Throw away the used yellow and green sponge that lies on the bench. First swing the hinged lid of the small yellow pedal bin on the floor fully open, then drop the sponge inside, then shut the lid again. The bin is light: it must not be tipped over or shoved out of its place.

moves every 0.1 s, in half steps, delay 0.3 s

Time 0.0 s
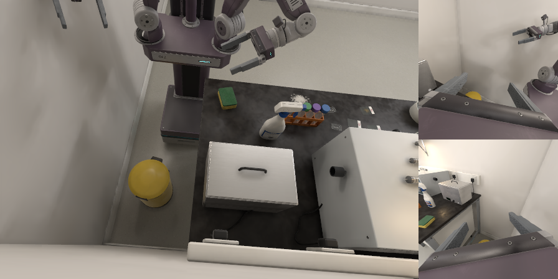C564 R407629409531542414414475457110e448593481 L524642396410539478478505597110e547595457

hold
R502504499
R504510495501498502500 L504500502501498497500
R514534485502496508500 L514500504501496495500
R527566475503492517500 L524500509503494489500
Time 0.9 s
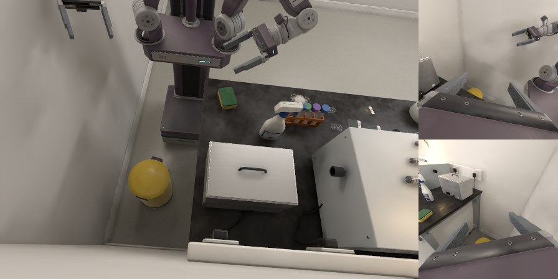C564 R411639405531545416418468453110e449593482 L527643397413544476475505597110e546595459

R525608474504476523500 L541502516503490485500
R520610475504476523500 L544502516503490485500
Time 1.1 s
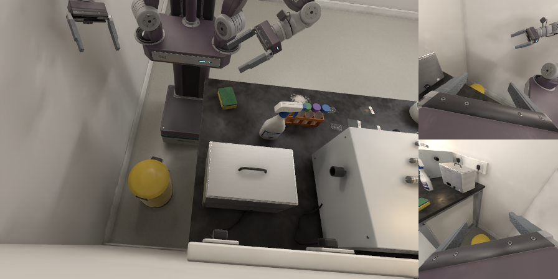C564 R415649402532549419424462447110e448593482 L531643398417548473471505596110e545594461

R518610476503474521500 L547500517503488485500
R515610478502472520500 L547500517504488486500
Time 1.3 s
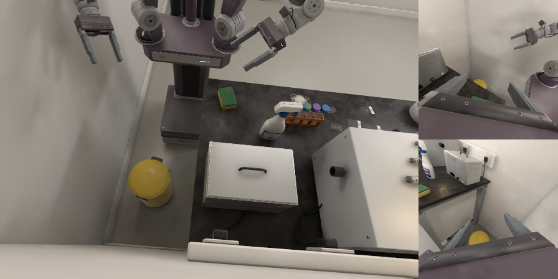C564 R418660399534552422432457441085e443593481 L536643400421554470468505595110e544594463

R511610480502470520500 L549500518504486486500
R510612481499470519500 L550500520502486487500
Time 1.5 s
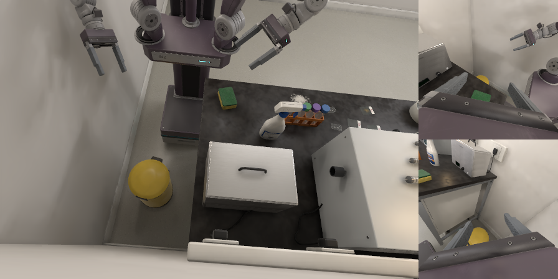C564 R420672396537556426441452435085e437593476 L540643402425558468465506593110e544594464

R508612482496472518500 L553498520500486488500
R506612483496472518500 L553498520501486490500
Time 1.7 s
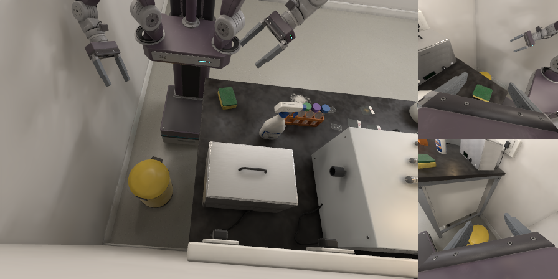C564 R422683394541559430452449429085e428594470 L545643404430562465461507592110e543594465

R506610483496472518500 L553498520502484492500
R509610483495474519500 L553498520501484493500
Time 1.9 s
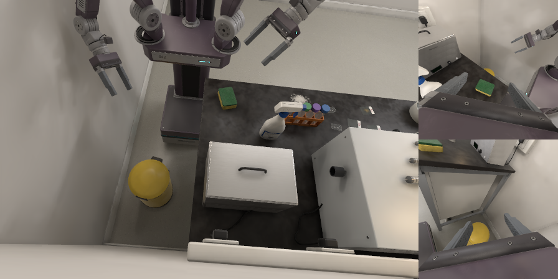C564 R423695392545561434463446425085e420598461 L551643406434565461456508589110e543593467

R512610484492474518500 L554498522500486491500
R512610484492474518500 L556498521498486492500
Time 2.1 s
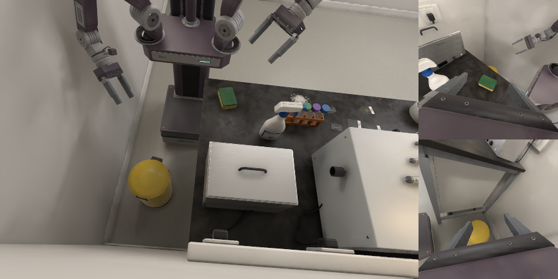C564 R424707390547563438475443422085e412604453 L556643408439567458451510587110e543593467

R512610484492476518500 L554498522499484494500
R513610486490476519500 L553498520497484495500
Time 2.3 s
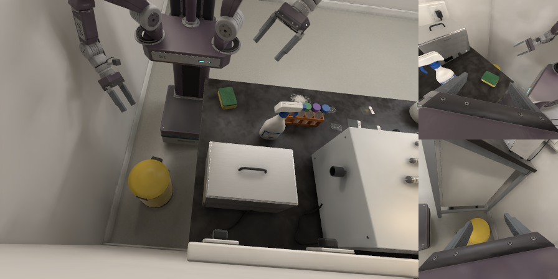C564 R425721388550565442489439422085e404616441 L563643411444569454446512583110e544593468

R514610488490476519500 L553496520497484495500
R514610485489476520500 L554496522497484495500
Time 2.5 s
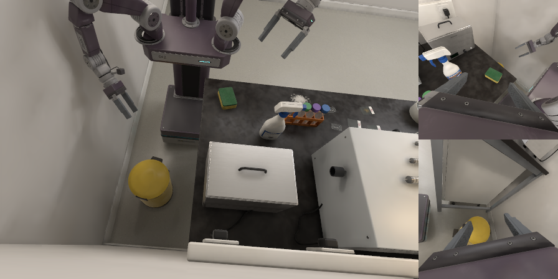C564 R427732386551566445500436423085e401626434 L569642413448570450441513580110e545593469

R514608485489478520500 L552496523495484496500
R515608487487478521500 L552496523496484498500
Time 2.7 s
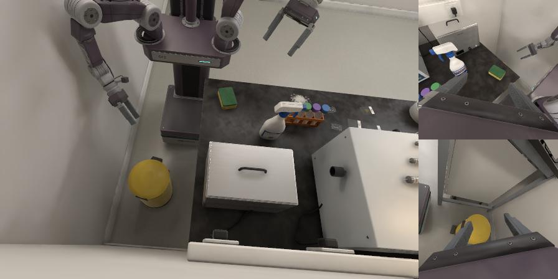C564 R428741385552567447508434425085e400630431 L573642415452570448438515577110e545594469

R514608488486478520500 L552496523495484499500
R514608488486478520500 L551496521494486497500
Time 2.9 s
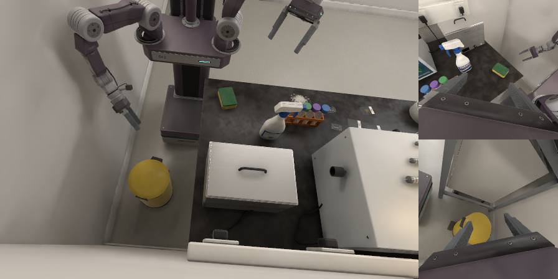C564 R429753383552568449519432429085e399641426 L579642417456570444434517573110e547594469

R515606489484480521500 L539498517494488497500
R516604491483480519500 L524498509
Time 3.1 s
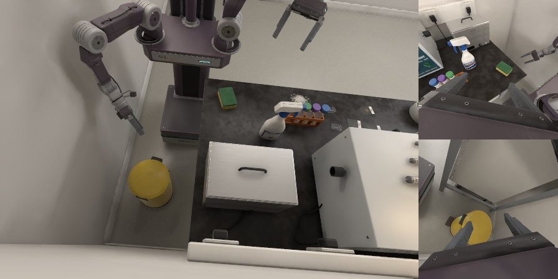C564 R431764382552569450530430435085e399651422 L584641420460570440430519569110e548594470

R512582493488484516500 L509498504500496500500
R506548494493492511500
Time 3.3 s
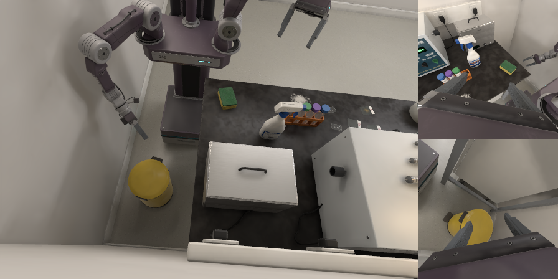C564 R433775381551570450540429441085e401662420 L590641422464568437427521565110e551595471

R501520497
hold
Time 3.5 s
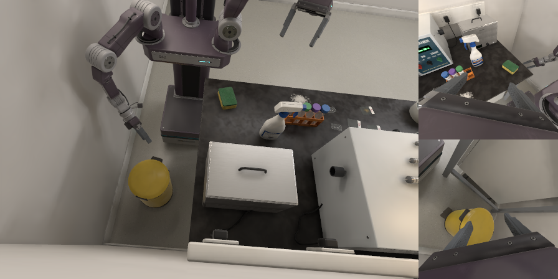C564 R435786380551570450548429449085e403673419 L592641423465568435426522563110e552595471

hold
hold
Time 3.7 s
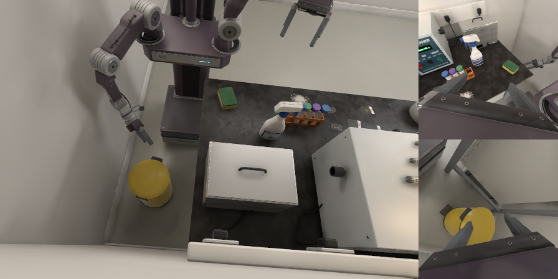C564 R435790380550571450551429451085e404678419 L592641423465568435425522563110e552595471

hold
R500500500 L500500500
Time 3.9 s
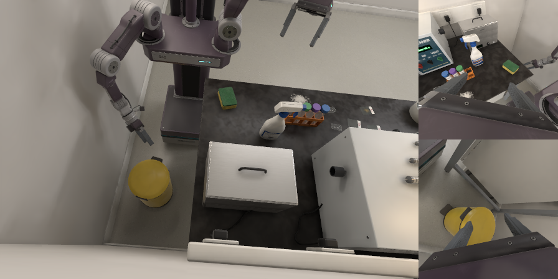C564 R435790380550571450551429451085e405679419 L592641423465568435425522563110e552595471

R500508500e500508500 L501508502e500508500
R500520500e498522501 L499520503e500520500
R498532501e498534501 L498532501e500534500
R498542501e498544501 L498542501e500542500
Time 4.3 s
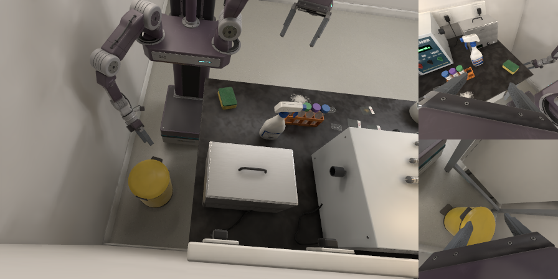C564 R435790380549571450551429451085e405679419 L592641423465568435425522563110e552595471

R500554500e501554502 L500554500e500544500
R500550500e501552502 L500550500e500544500
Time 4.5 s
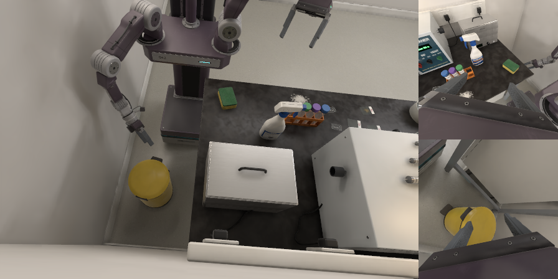C564 R435793380549571450551429451085e405683419 L592644423465568435425522563110e552598471

R500546500e500548500 L500546500e500544500
R500542500e500544500 L499542503e500544500
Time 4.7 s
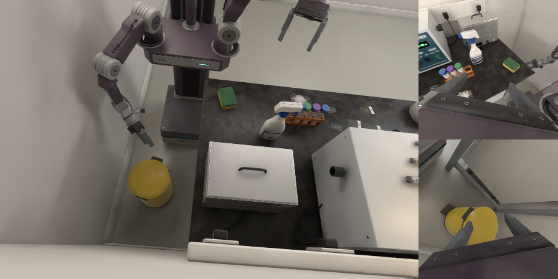C564 R435797380549571449551429451085e405685419 L591647423465568435425522563110e552601471

R500542500e500544500 L499542503e500544500
R500542500e500542500 L501542502e500544500
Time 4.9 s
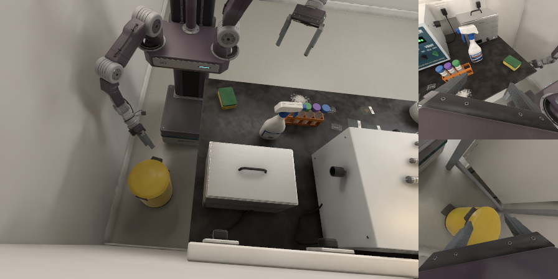C564 R435804380549571450551429451085e405694419 L592654423465568435425522563110e552608471

R498542501e498542501 L500542500e500544500
R500542500e498544501 L500542500e500544500
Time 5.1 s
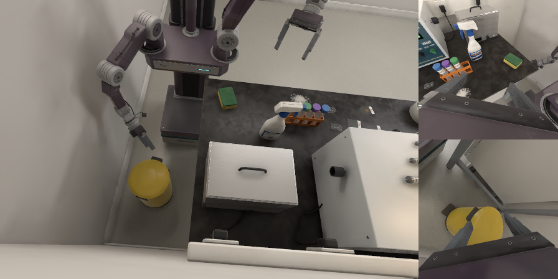C564 R435807379549571449551429451085e405696419 L592658423465568435425522563110e552610471

R500542500e500544500 L498542501e500544500
R500544500e500544500 L498544501e500544500
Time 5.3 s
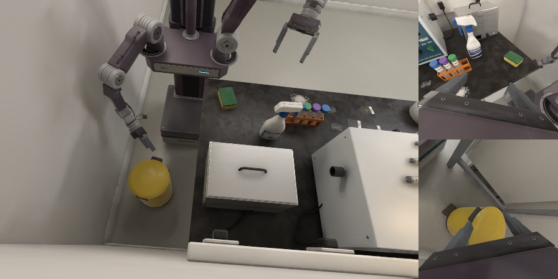C564 R435812379549571449551429451085e405700419 L592663423465568435425522563110e552615471

R498542501e500544500 L499542503e500544500
R500540500e498540501 L501538502e500544500
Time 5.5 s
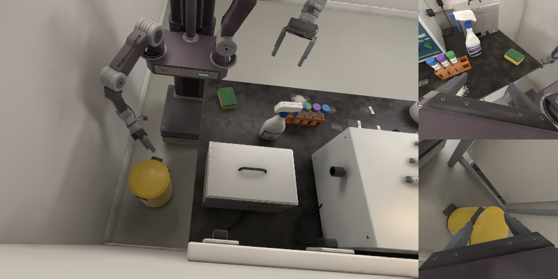C564 R435818379549571449551429451085e405707419 L592668423465568435425522563110e552622471

R501530502e499532498 L500530500e500544500
R501518502 L500518500e500530500
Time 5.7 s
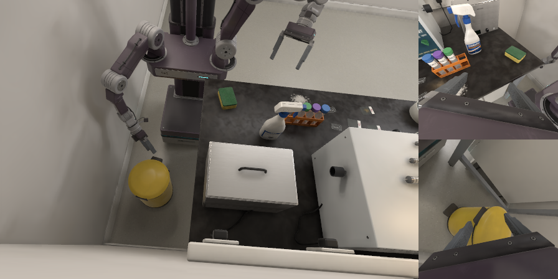C564 R435821379549571449551429451085e405710419 L591672423465568435425522563110e552624471

hold
hold
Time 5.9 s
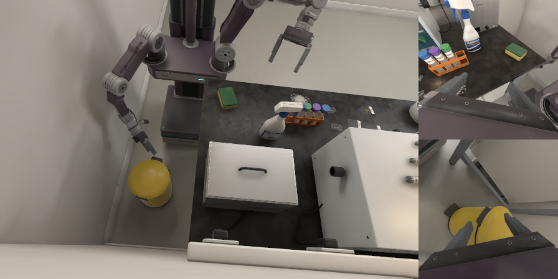C564 R435826379549571450551429451085e405716419 L592677423465568435425522563110e552631471

R500500500
hold
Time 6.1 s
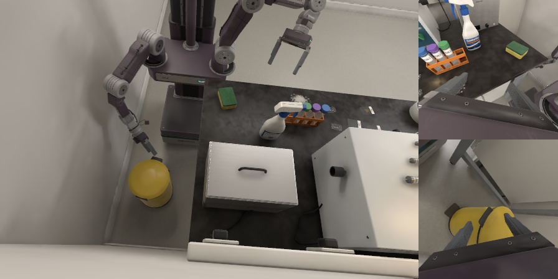C564 R435828380549571449551429451085e405716419 L592678423465568436425522563110e552632471

hold
R506508494
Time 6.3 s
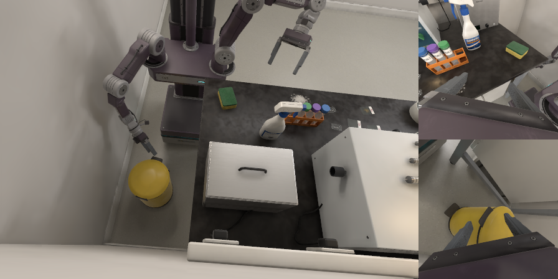C564 R435828380549571449551429451085e405716419 L592678423465568435425522563110e552632471

R514520485
R525532474
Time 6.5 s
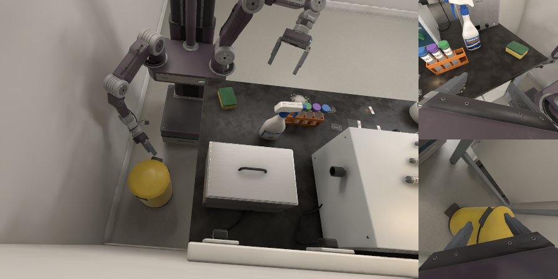C564 R435828379549571450551429451085e405716419 L592678423465568435425522563110e552632471

R531540469498500501500
R531542466
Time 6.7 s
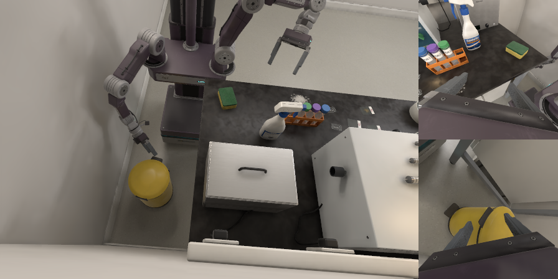C564 R436829379549571450551429451085e405717419 L592678423465568435425522563110e552632471

R529540470
R519528480
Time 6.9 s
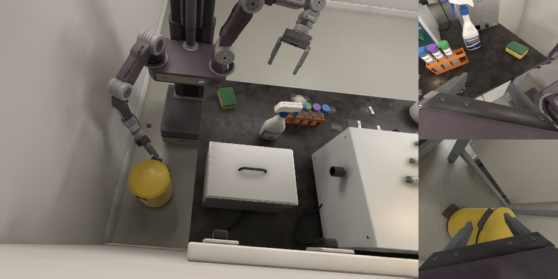C564 R439833376550571450551429451085e408720418 L592678423465568435425522563110e552632471

R507514489500502500500
R501492493502506496500
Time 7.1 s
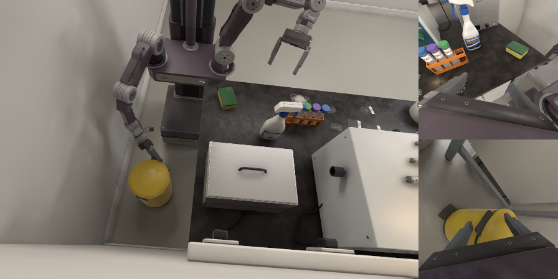C564 R442837372549571449551429452085e413725418 L592678423465568436425522563110e552632471

R497474495505512493500
R492458493507518489500
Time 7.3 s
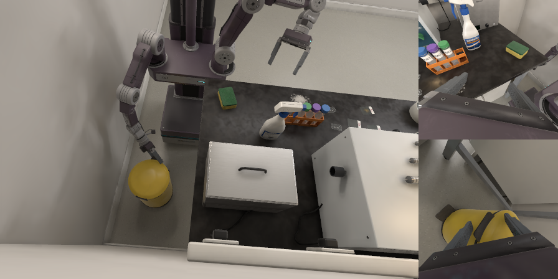C564 R444840370549571449551429452085e416729418 L592678423465568436425522563110e552632471

R488446491508524486500
R485432486509528483500
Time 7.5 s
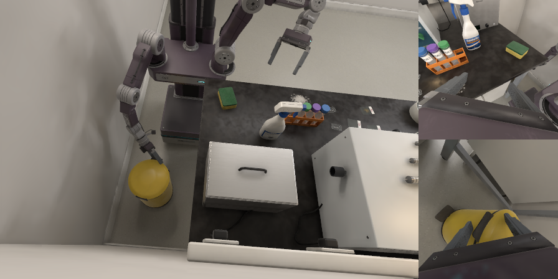C564 R444839370549570449549429449085e416729418 L592678423465568435425522563110e552632471

R481420483508532482500
R478412478508534482500
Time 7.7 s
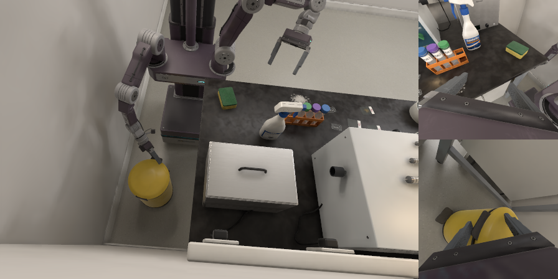C564 R443834369548570447542429444085e415725417 L592678423465568435425522563110e552632471

R475406473508534482500
R472402463505534481500
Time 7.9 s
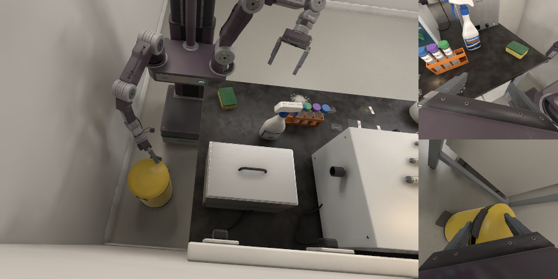C564 R441827367547569445531429437085e414719415 L592678423465568435425522563110e552632471

R470398455504534482500
R468400447502532483500
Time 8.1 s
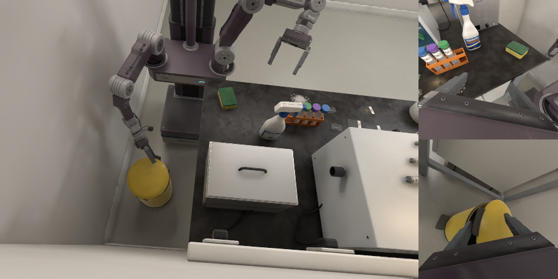C564 R439818365544568441518429432085e413711414 L592678423465568435425522563110e552632471

R467402438498532485500
R464408428497530486500
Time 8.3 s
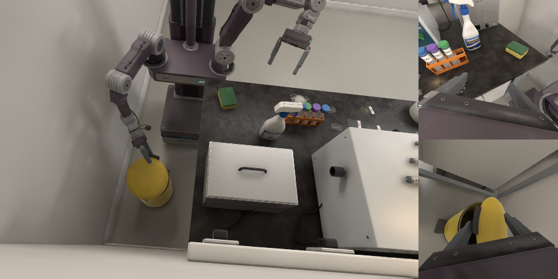C564 R436807361541567437505430429085e413701413 L592678423465568435425522563110e552632471

R463414422496530489500
R460422414496530489500
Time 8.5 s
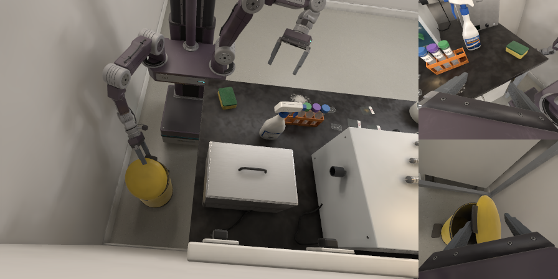C564 R433797356537565434492431428085e413693414 L592678423465568435425522563110e552632471

R460430410494530490500
R459440404494528490500
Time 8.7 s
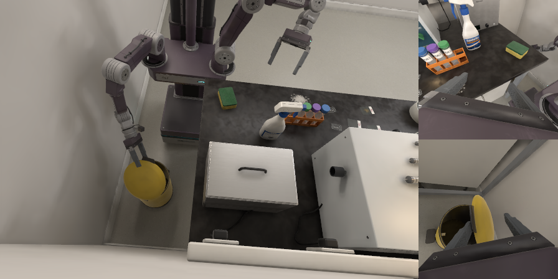C564 R428785346531562428479431431085e415683415 L592678423465568435425522563110e552632471

R459450399493528492500
R461464403493528492500
